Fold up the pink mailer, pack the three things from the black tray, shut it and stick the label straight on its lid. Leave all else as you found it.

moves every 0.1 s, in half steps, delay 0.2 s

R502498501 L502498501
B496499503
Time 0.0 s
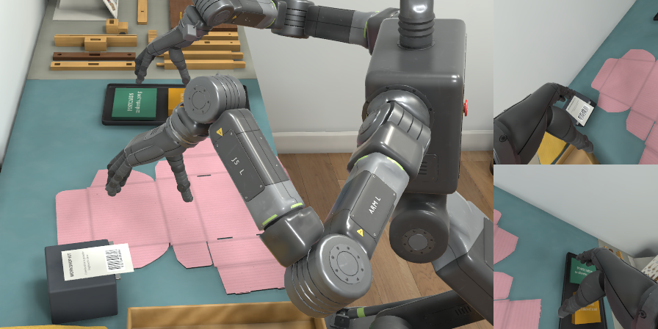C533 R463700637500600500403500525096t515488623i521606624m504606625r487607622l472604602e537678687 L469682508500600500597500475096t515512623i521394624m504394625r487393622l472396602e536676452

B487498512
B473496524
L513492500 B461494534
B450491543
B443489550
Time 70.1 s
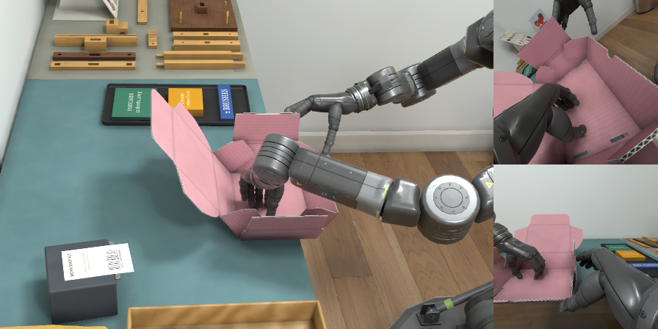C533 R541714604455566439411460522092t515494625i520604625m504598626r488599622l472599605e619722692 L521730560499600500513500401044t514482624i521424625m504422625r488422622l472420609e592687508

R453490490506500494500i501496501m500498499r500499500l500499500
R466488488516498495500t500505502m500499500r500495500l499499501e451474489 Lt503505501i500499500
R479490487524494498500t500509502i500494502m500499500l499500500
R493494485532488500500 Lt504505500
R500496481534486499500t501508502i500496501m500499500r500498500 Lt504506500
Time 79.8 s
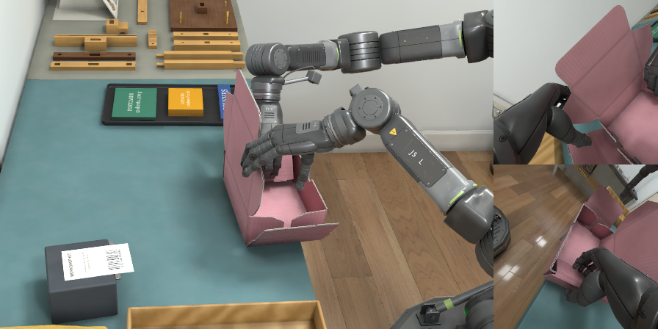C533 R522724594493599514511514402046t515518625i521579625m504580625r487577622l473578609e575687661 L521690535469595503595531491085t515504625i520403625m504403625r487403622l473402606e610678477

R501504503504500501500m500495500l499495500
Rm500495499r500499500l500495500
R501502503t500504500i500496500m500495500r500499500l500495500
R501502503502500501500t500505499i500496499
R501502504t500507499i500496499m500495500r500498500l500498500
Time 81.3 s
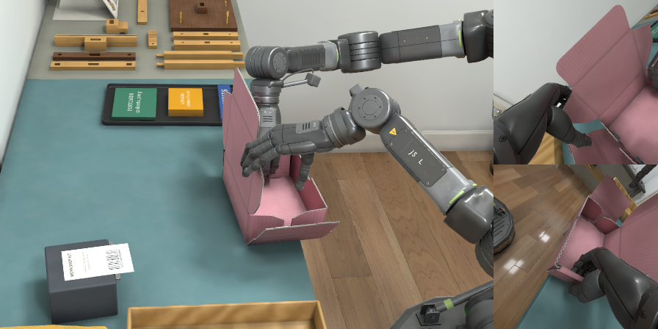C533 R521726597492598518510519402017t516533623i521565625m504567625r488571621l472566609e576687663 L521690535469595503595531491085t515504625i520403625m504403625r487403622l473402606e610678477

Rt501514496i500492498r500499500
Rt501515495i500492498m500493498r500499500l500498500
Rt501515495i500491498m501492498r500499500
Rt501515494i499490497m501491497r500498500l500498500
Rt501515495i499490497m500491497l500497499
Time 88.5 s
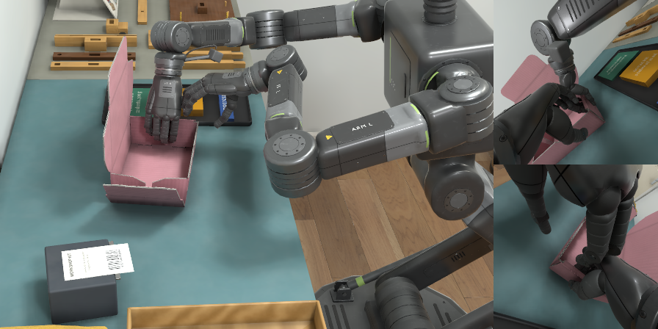C533 R467726624495598519499519402004t515537623i520557624m504556624r489557620l473559609e522688691 L486714619460592498590539479055t515489624i521418625m504418625r487417622l473415609e531688536

Rl500499500 L502522494
R503504499t500517494m500493497 L501528492
L499534491
Rt501516494l500499500 L497540490
L495536490i500508501
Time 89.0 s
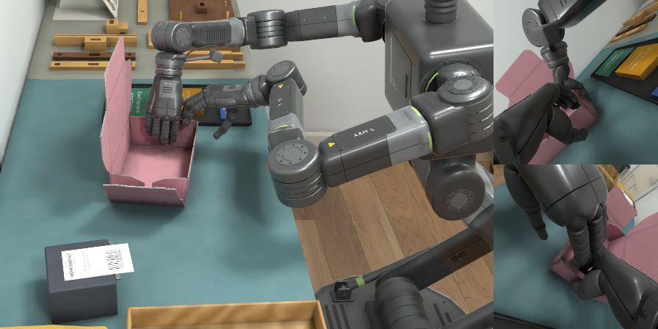C533 R468726624494598519499519402005t515538623i520558625m504557624r488557620l473559609e522688690 L486717619457590500588542479058t515489624i521414625m504418625r487417622l473415609e532690534

Li500513501
Li500516502
Li499519501
Li499520501
Li499522501
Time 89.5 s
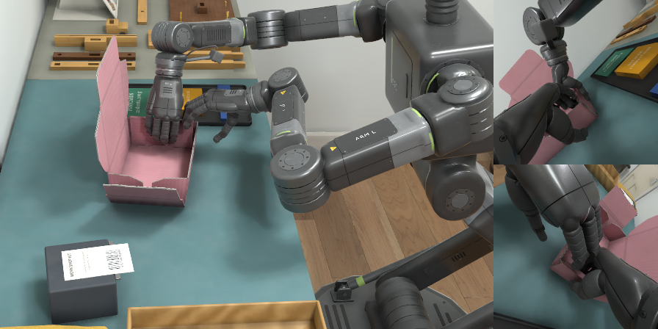C533 R468726624494598519499519402005t515538623i520558625m504557624r487557620l473558609e522688690 L486718619455589501587544479061t515489624i521408625m504418625r487417622l473415609e532691534

L496522492i499524500
L495484496494500487500i499525500
L496444494494504487500i499526499e485456499
L500426464494512485500i499522498e495444460
L504426427497518484500i500496500r500499500e514446416
L505442400498524482500i501486501e535456387
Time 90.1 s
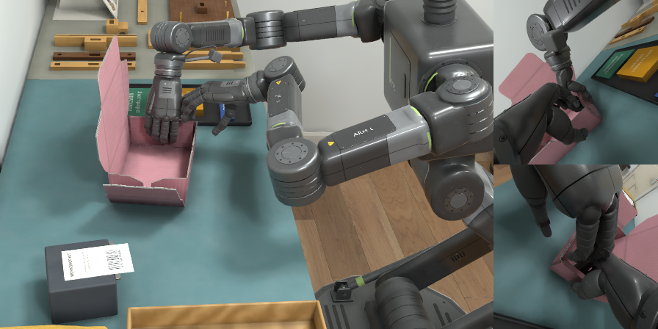C533 R467727624495598519499519402005t515537623i521557625m504557624r488557620l473558609e522688690 L485710616461592500589538474047t515489624i520434625m504418625r487418622l473415609e531685531

L505458392498526480500i501485501e549462382
L504468389500526483500i500491500e563466384
L500472390501528485500
L496478389499532489500
L494488388501534496500
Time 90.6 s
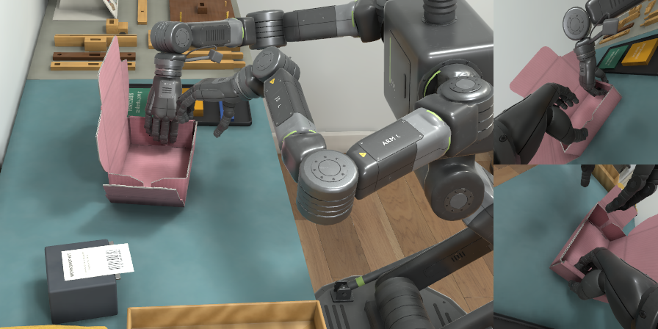C533 R467726624495598519499519402005t515537623i521557625m504557624r488557620l473558609e522688691 L487699588476597506585524453056t515489624i521418626m504418625r487417622l473415609e545675501

L490494389502536501500
L486500387504538501500
L484500387506538502500
L483502389505538504500
L483502389502538505500
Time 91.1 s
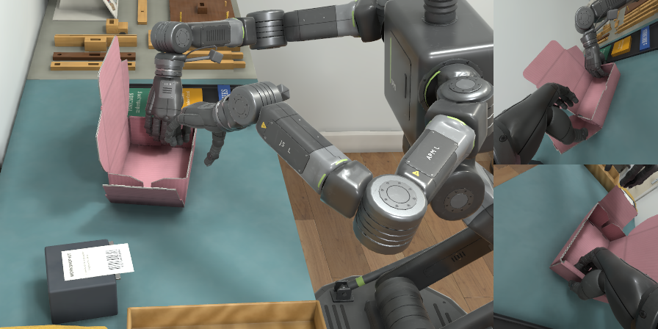C533 R467727624495598519499519402005t515537623i521557625m504557624r488557620l473558609e522688691 L484698558480597516566525429056t515489624i521418625m504418625r487417622l473415609e566673483

R504500501500498500500 L484504393504540506500
R506500500500492500500 L483512401507540504500
R509502499500486500500 L482530411511538506500
R511502499500482500500 L481562438514532507500e471534524
R513502500500482500500 L482584466518526508500e469540529
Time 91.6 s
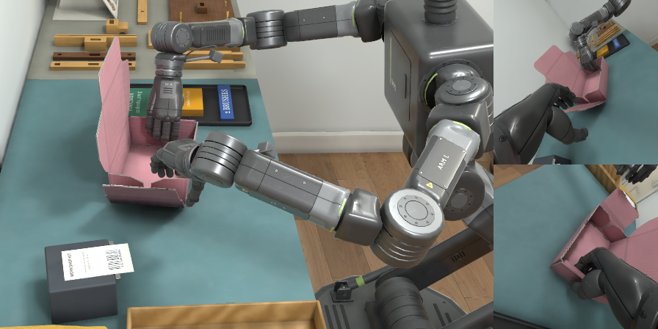C533 R468727623493598518505519402005t515537623i521558625m504556624r488557620l473558609e522688690 L479702529483594531534535413056t515489624i521418625m504418625r487417622l473415609e568678483

R508502501500488500500 L489562488513514506500
hold
R506502502501498498500
L503498503
hold
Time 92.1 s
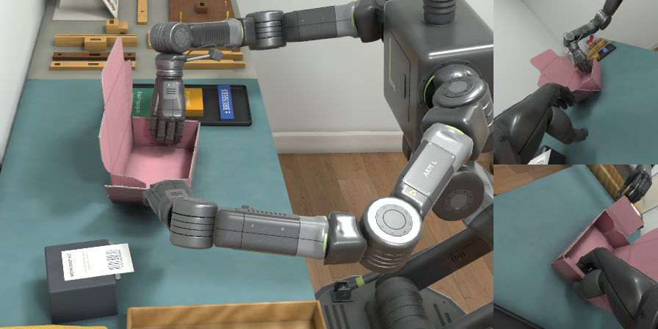C533 R469726623492598518512519403004t516537623i521558625m504556624r488557620l473558609e521688690 L477713526483590540524543413056t515489624i521418625m504418625r487417622l473415609e564684487

hold
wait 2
L501496504
hold
Rt498516494l500499500
hold
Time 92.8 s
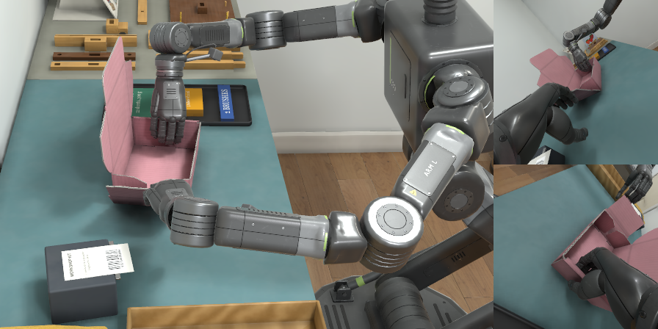C533 R469726623492598518513519403004t516537623i521558625m504556624r488557620l473558609e521688690 L477713527483590539525543413056t515489624i521418625m504418625r487417622l473415609e564684487

hold
L470498513500510500500
L438500525500520500500
L432492544500524500500
L448474558498522499500
L472462571497518501500
R501502503 L489460581497514501500
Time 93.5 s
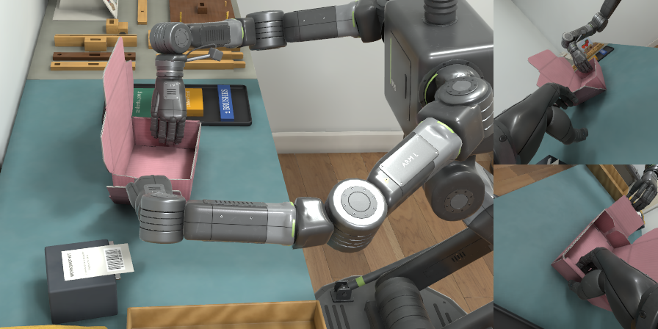C533 R470727623493598518513519403004t516537623i521558625m504555624r488557620l473557609e521688690 L464711535490590542511543410056t515489624i521418625m504418625r487417622l473415609e544680504

L499468584500512500500
L501476589500512500500e480494527
L502490585500512500500e482498528
L502502575500510500500e485504531
L504514563500506500500m500499500e489512526
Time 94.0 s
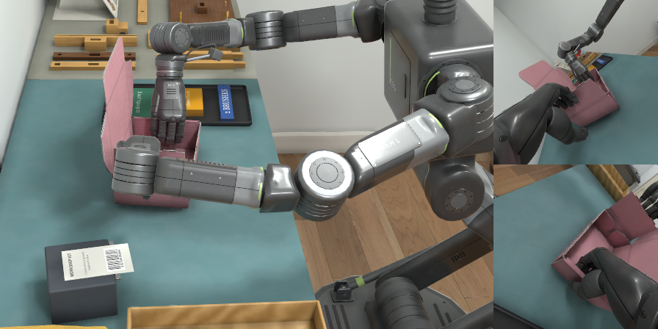C533 R470727623492598518513519403004t516537623i521558625m504556624r488557620l473557609e521688690 L463705556495591542500542409056t515489624i521418625m504418625r487417622l473415609e537678512

L504524556499504502500e494516519
Rt497516494m501495498l500499500 L505532546i500498500m500501500r500501500l500501500e497520516
L504534537498500499500i501497500m500501500
L504530527489498501500t500498500i501500500m500500501r500503500l500502500
L503524516477498500500t501492500i500504500m500501500r500502500l500502500
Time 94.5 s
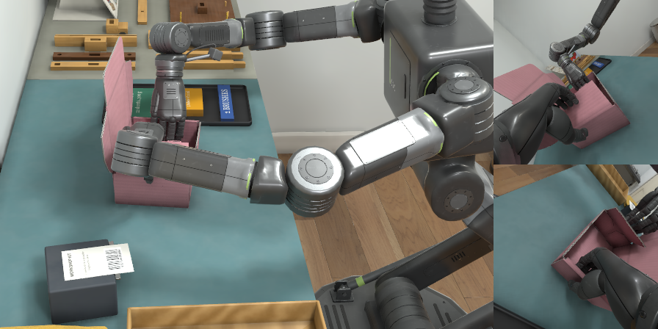C533 R469726623492598518513519403004t516537623i521558625m504556624r488557620l473557609e521688690 L463710569496591542497542409054t515489624i521421625m504418625r487417622l473416609e536681517

L502516507468498502500t501483498i500509499m500504499
L502514505463498502500t501477496i500512499m500507499
L502518507461498502500t501483497i500509499m500505499
L502524511461498502500t501496499i500501500m500500501l500499500
L504530512464498500500t500507501i500494501m500497501
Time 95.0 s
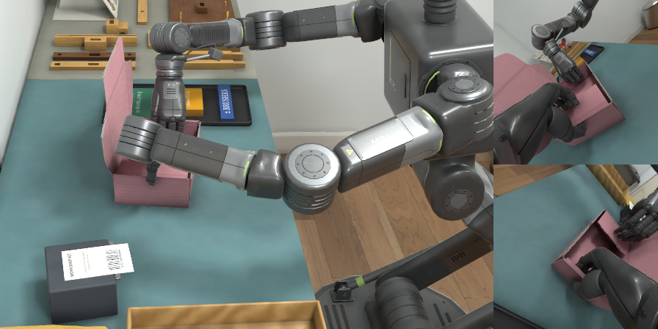C533 R469726623492598518513519403005t516537623i521558625m504556624r488557620l473556609e521688690 L463716571495598518498518402037t515477623i521427625m504423625r487419622l473418609e535678517

L503534510466500499500t500510501i500491501m500496501
L501528503473500499500t500506501i500496501m500501500r500502500l500503500e490486518
L501518498483498500500t500502501i500499500m500502500e492488510
L502512494489498502500t500495500i500503500m500501500r500505500l500505500
L501510496489500501500t501491499i500504499m500501499r500506500l500505500
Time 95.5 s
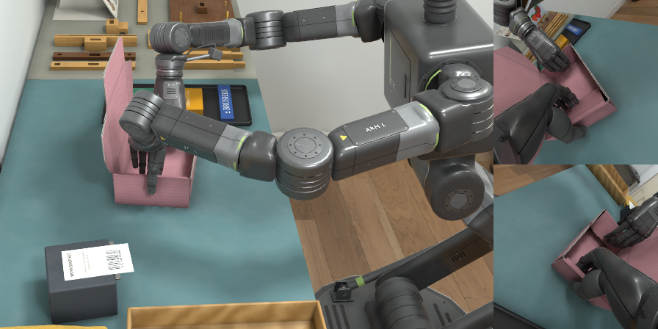C533 R469727623492598518513519403004t516537623i521558625m504556624r488557620l473556609e521688690 L463723571495599489499489401049t515485624i521421626m504421625r487420622l473419609e532674521

L501508496492500499500m500501500
L503506499496500501500t500494499i500504500m500502500r500503500l500503500
L503504497497500501500i500504500m500502500r500503500l500503500
L501504496t500497500m500502500
L501502496498500499500t500496500i500503500m500502500r500502500l500502500
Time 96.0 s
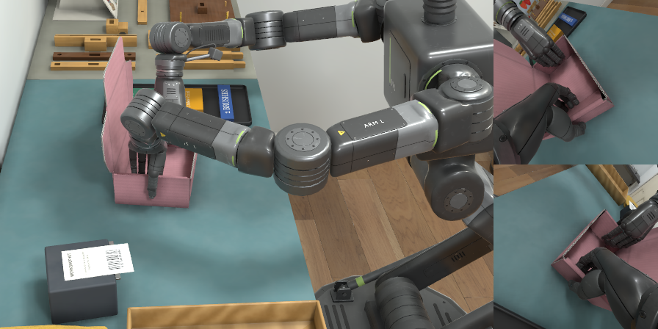C533 R469726623492598518513519403004t516537623i521558625m504556624r488557620l473556609e521688690 L463726570495598483500483402037t515476624i521425625m504423625r487427622l473425609e532674522

L501502498i500503500m500502500l500502500
Rt496516494l500499500 L501500496t500497500i500504500m500503500r500502500l500502500
L502500494t500496500m500503500l500502500
L503500492t501495499i500505499m500503500r500502499l500502500
L501498492t501495499i500505499m500503500r500502499l500503500
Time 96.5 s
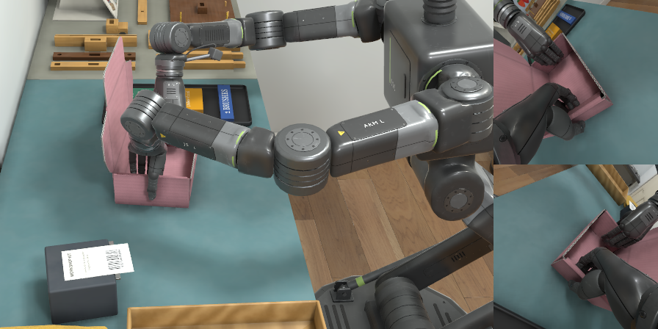C533 R469726623492598518513519403004t515537623i521558625m504556624r488557620l473556609e521688690 L463726569495598482500482402031t515473624i521428625m504427625r487429622l472428609e532674522

L501496492t500495499i500506499m500503499
L501494492i500506499m500504499l500502500
L501494492t500495499i499507499
Lt500494498i499508498m500504499r500502500l500501500
Lt500493498i499509498m500505499l500501500
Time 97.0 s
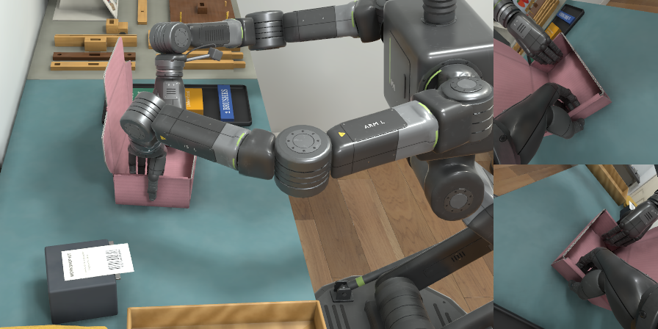C533 R469726623492598518513519403004t515538623i521558625m504556624r488557620l473555609e521688690 L463726568495598482500482402025t516469623i521429625m504429625r487431621l472432609e532674521

Lt500492498i500510498r500502500
Lm500505499r500503500
L499498496497498501500t501490497i500510498m500506499l500501500
Lt501488497i499511498r500503499
L501496496t501487496i499512497m500507498r500504499l500501500
Lt501486496i499513497l500501500
Lt501484495i500513497m500508498l500501500
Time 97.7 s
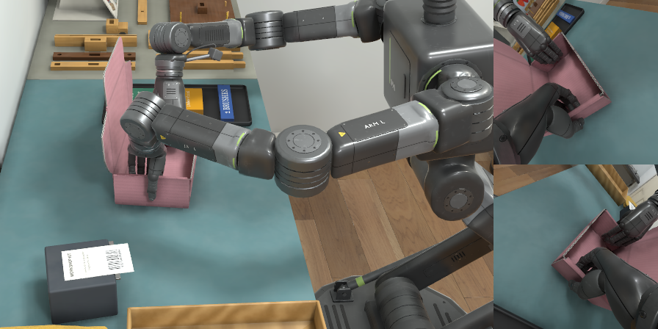C533 R469726623492598518513519403004t515538623i521559625m504556624r488557620l473555609e521688690 L463726568495598481500481402022t516468623i521431625m504430625r487432621l472434609e532674521

Lt501483494i500514496
Lt502482493i500514496m501508497l500501500
Lt502481493i499515496m501508497r501504499
L501498498500500500500t502480493m500508498
hold
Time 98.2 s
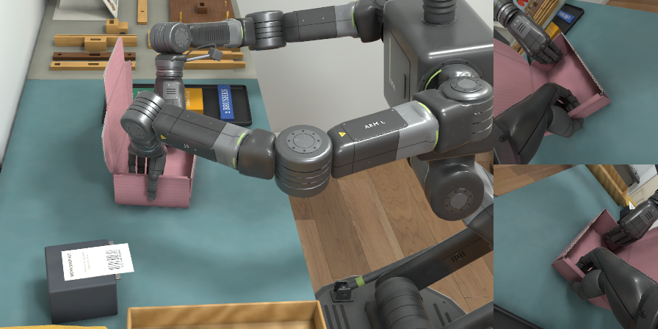C533 R469726623492598518513519403005t515538623i521558625m504556624r488557620l473555609e521688690 L463726568495598481500481402018t516466623i521433625m504432625r487434621l472435609e532674521

Lt502480492i500514495m500507498r500503499l500502500
Lt502480492i500514496m500507498
Lt502479491i500514495r500503500
Lt502479491i499514496m500506498r500501500l501502500
Lt502479490i499513495m501506498r500501500
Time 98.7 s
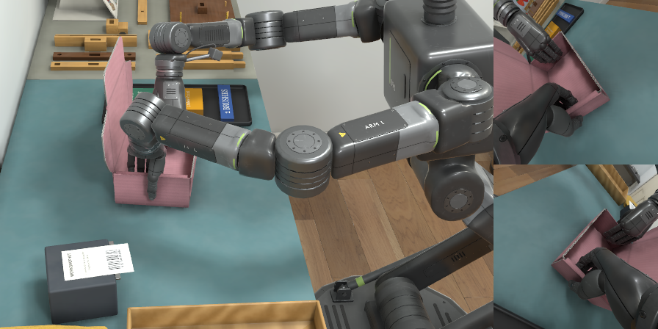C533 R469726623492598518513519403005t515537624i521558625m504556624r488557620l473555609e521688690 L463726567495598481500481402007t516461622i521440624m504438624r488437620l472437609e532674521

Lt502480491r500501500l500502500
Lt501491496i500505498m500502499l499500500
Lt501500500i500499500m499499500r500499500l500498500
Lt500501500m499498500r500498500l500497500
Lt500501500i500498500m500498500r500497500l500497500
Lt500501499i500498500m500497500r500497500l500497500
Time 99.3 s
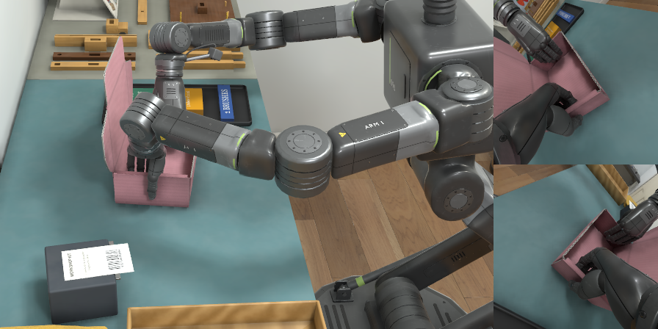C533 R469726623492598518512519403005t515537624i520558625m504556624r488557620l473555609e521688690 L463726567495598481500481402009t516463622i521439624m504438624r488438620l472437609e532674521

Lt500502499i500496500m500496500r500496500l500496500
Lt500509501i500494501m500495501r500495501l500492500
Lt499512502i500494501m500495501r500495501
Rt497517493m500496498l500499500
Lt500504501l500499500
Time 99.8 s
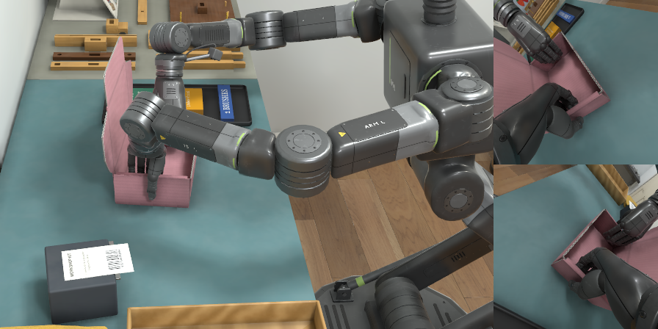C533 R469726623492598518512519403005t515537624i520558625m504556624r488557620l473555609e521688690 L463726568495598481500481402021t516470623i521434625m504433624r488432621l472430609e532674521

L504498506t500503500i500497500m500497500r500497500l500498500
L508498513500498500500t500499500i500499500m500500501r499500500l500501500
L508498513r500501500
L503500503500498500500t500500501m500501500r500501500
Lt500499500m500501499r500503500l500503500
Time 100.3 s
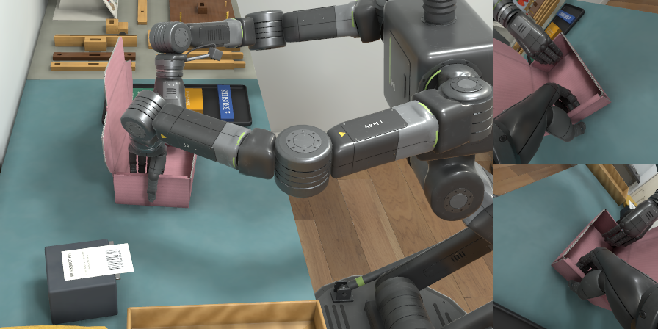C533 R469726623492598518512519403004t515538623i520558625m504556624r488557620l473554609e521688690 L464726569495598481501481402032t515476624i521430625m504430625r487429621l472427609e532674521

L501500496t501488498i500505499m500504499r500506500l500505500
L501500496t500497500i500502500m500503500r500502500l501503500
L502500494t500497501i500503501m500504501r500504500l501504500
L502500494t500504501i500502501m500504501r500504500l500504500
L503498492i500504500m500505500r500505500l500504500
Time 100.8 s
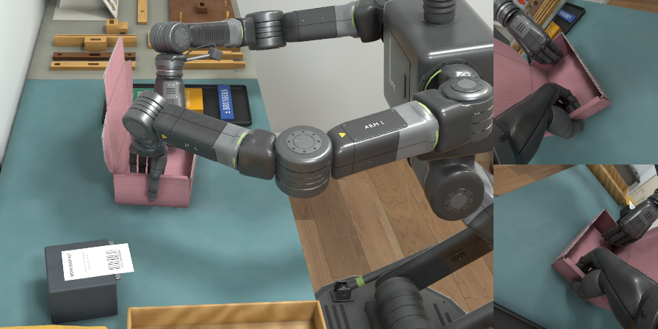C533 R469726623492598518512519403004t515537623i520558625m504556624r488557620l473554609e521688690 L464727569495598481501481402023t515471624i521433625m504434625r487434621l472432609e532674521

L501498492i500506500m500506500r500505500l500504500
L501498492i500506500r500503500
Lt500492498i500503499m500502499
Lt501480495i500506497m501504498r500504500l500503500
Lt503471489i500512495m501507496l500503500
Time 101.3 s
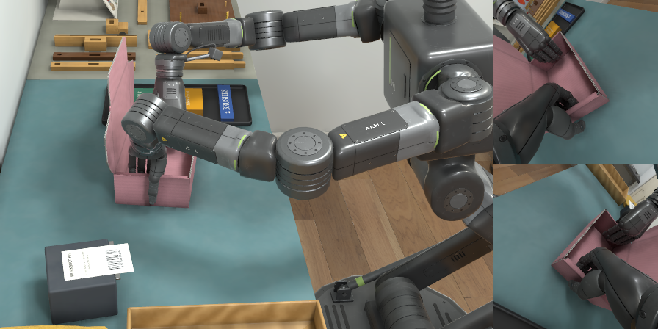C533 R469726623492598518512519403004t515538623i520558625m504556624r488557620l473554609e521688690 L464727567495598481501481402019t515474625i521440626m504440626r487440622l472438609e532674520

Lt503475489i499512495m501508496r501504498
Lt504470484i499517492m500510495r501507497
Lt504471485
Lt504470484i499518492m500512495r500506498l500502500
Lt504469484i499519492l500503500
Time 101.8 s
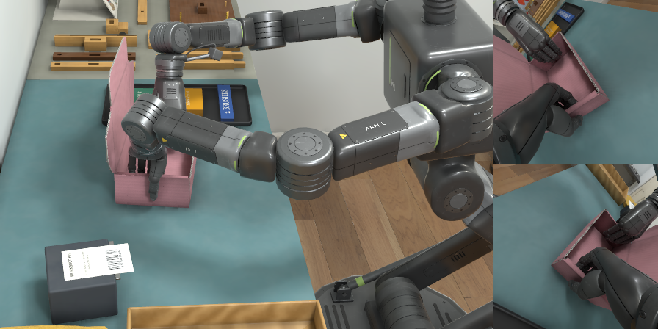C533 R469726623492598518512519403004t515538623i521558625m504556624r488557620l473554609e521688690 L464727567495598481501481402004t516461622i521442624m504441624r488442621l472441609e533674520

Lm501512495
Rt497515494i500491497m500496498 Lt504472486i501517493m501511495
R503500503496504501500t498507498i500496499m500498499 L503496499504500501500t502486495i499508497m500505498r501502499l500500499
R503498503487510500500t500499500i500501500m500501500 L501494498510500501500t500499500i499500500m499500500r500501500l500499500
R503496503484516499500t500499500r500501500l500501500 L501492498516498501500t499500500i499499500m500499500r500499500
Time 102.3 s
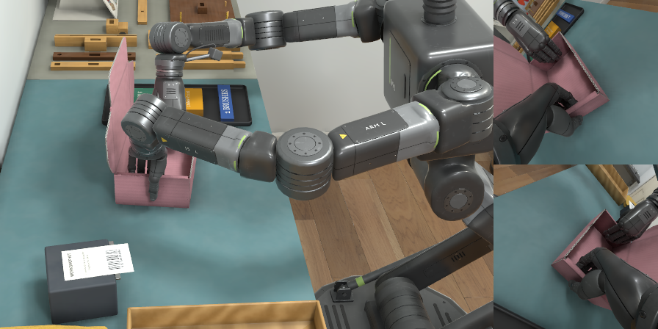C533 R469726623492598517511518402005t515537623i521559625m504557624r488557620l473554609e522688690 L464727567495598482500482402005t515462622i520443624m504442625r487442621l472443609e533675520

R501492503484518499500t500501500i500499500m500499500 L503490499517498500500t500498499i499501499m500501499r500501500
R501490503483518500500t500500499i500500499m500499500l500501500 L504492499517500500500t500499499i499500499m500500499r500500499
R501488503483516500500i500501500m500500499r500501500l500501500 L503490499517500500500t500500499i499499499m500499499r500499500l500499500
R497462503487512500500t500493500i500507500m500507499r500507500l500507500 L503468499513500500500t500507500i500492500m500491500r500494499l499492500
R489420502t500493501i500506501m500506500r500505501l499509500 L504438499506500500500t500508501i501492501m500493501r500494500l500491499
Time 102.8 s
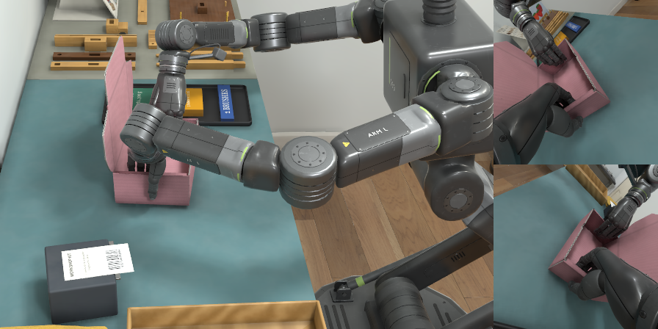C533 R469725623495600503497502400009t515535623i521560625m504558625r488558620l473556609e526692697 L463725567495600498501498400008t515464622i519441623m503440624r487440622l472441610e535678517

R491404508500510500500t500491501i500507501m500508501r500508501l500512500 L507418498502496501500t500510502i501490502m500492501r500491500l501487499e500460487
R500414517501522498500t500497500i500503500m500503501r500504501l500507500 L509418492502492501500t500505501i501495501m501498500r500495500l501493500e504460482
R513442530499532497500t500494500i500506500m500506501r500508500l500509500 L510434484504484501500t500508501i501492501m501494500r500492500l500492500e512474472
R522468535499536497500t500498500i500503500m500503500r500504500l499502500 L509452480508476503500t500507500m500494500r500494500l500495500e522488461
R527486537499538496500t500495500i500506500m500506500r500506500l500505500 L508470475508472503500i501497500
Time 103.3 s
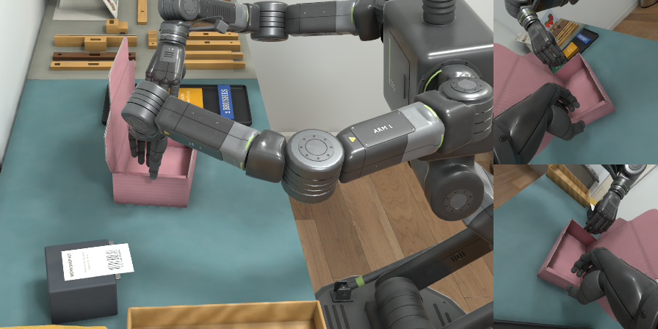C533 R468706627496600501480500402027t515526624i521569625m504567625r487568621l473570609e525685700 L464707566494600501507502400031t515475624i520429625m504431625r487430621l473427609e536670512

R526488534499538496500t500499500i500501500m500502500r500501500l500501500 L508476475508472503500
R523492538499538497500t500494500i500506500m500506500r500506500l500506500 L508482475508472503500m500499500
R520496541501538498500t500498500i500501500m500502500r500502500l500502500 L508484475508472503500
R517500544501538498500t500493500i500506500m500506500r500506500l500506500e530492542 L508484475508472503500
R510502546502538501500t500498500i500501500m500502500r500501500l500502500 L507482473508472503500
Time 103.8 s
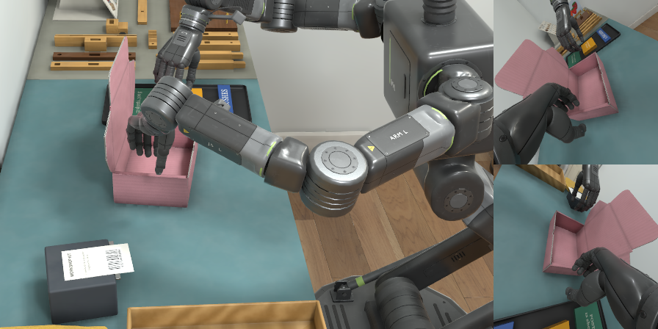C533 R474704637499600501448500415040t515520624i521575625m504575625r487575621l473576610e532685713 L466702559491599506532509406040t514481624i521426625m504425625r487425621l473423609e544670501

R505506548504540501500t500494500i500506500m500506500r500506500l500506500 L507482473508472503500
R502510549506538502500t500499500i500502500m500501500r500501500l500505500 L508482475508472503500
R499512552506538502500t501494500i500506500m500505500r500506500l500506500 L508484475510472501500
R498512554505538504500t501499500i500501500m500501500r500501500l500505500 L508484475509470503500
R497512552505538504500t500494500i500506500m500506500r500506500 L508484475508472503500
